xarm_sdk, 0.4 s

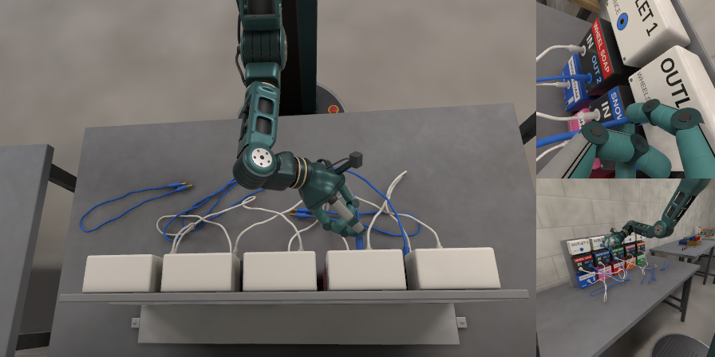R 621 161 1051, 64 63 -45, 76 -60 24, 16, tips 0 29 106, 9 5 148, -8 5 148. Base. Camera 769 67 1799, -33 -10 -94, 1 99 -11
arm.set_servo_cartesian([621.2, 161.4, 1051.1, 151.6, -59.6, 76.9])
arm.set_gripper_position(91)
arm.move_thumb(0.0, 29.4, 106.1)
arm.move_index(8.5, 4.9, 148.3)
arm.move_middle(-8.2, 4.7, 148.1)
base.move(0.0, 0.0, 0.0)

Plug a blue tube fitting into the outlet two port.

arm.set_servo_cartesian([621.2, 160.6, 1050.9, 151.8, -59.5, 76.6])
arm.set_gripper_position(113)
arm.move_thumb(0.0, 29.3, 106.0)
arm.move_index(-13.1, -6.9, 130.8)
arm.move_middle(9.7, -5.2, 133.4)
